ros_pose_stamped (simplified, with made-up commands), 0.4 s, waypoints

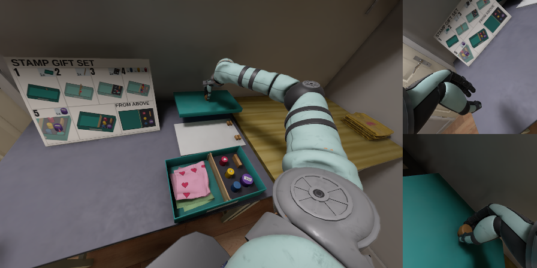R 632 -494 128, 1 0 -100, 94 -35 1, 20, tips 12 25 106, 19 58 109, 1 58 110. L 456 312 169, -1 1 -100, -94 34 1, 20, tips 13 -23 105, 18 -56 106, 3 -56 105. Base. Head -37 38. Camera 171 -53 512, 49 -48 -73, -59 -80 13
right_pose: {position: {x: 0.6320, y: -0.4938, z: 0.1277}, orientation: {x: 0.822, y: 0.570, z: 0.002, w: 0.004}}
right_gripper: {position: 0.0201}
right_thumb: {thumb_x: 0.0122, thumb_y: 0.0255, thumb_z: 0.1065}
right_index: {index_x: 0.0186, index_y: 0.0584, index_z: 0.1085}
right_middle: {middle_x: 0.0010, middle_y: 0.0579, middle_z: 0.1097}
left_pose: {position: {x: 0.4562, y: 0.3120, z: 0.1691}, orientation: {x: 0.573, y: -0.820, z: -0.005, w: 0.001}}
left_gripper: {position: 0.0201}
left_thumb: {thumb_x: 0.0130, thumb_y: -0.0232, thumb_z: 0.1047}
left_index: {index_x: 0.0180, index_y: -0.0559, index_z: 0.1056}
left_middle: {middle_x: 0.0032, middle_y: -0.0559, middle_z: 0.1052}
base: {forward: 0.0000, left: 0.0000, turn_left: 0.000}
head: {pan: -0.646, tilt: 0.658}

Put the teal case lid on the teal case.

right_pose: {position: {x: 0.6282, y: -0.4922, z: 0.1308}, orientation: {x: 0.822, y: 0.570, z: 0.001, w: 0.001}}
right_gripper: {position: 0.0054}
right_thumb: {thumb_x: 0.0128, thumb_y: 0.0535, thumb_z: 0.0964}
right_index: {index_x: 0.0178, index_y: 0.0464, index_z: 0.1063}
right_middle: {middle_x: 0.0030, middle_y: 0.0416, middle_z: 0.1040}
left_pose: {position: {x: 0.4566, y: 0.3122, z: 0.1689}, orientation: {x: 0.573, y: -0.820, z: -0.005, w: 0.001}}
left_gripper: {position: 0.0203}
left_thumb: {thumb_x: 0.0130, thumb_y: -0.0233, thumb_z: 0.1046}
left_middle: {middle_x: 0.0031, middle_y: -0.0564, middle_z: 0.1054}
base: {forward: 0.0000, left: -0.0002, turn_left: 0.000}
head: {pan: -0.643, tilt: 0.658}
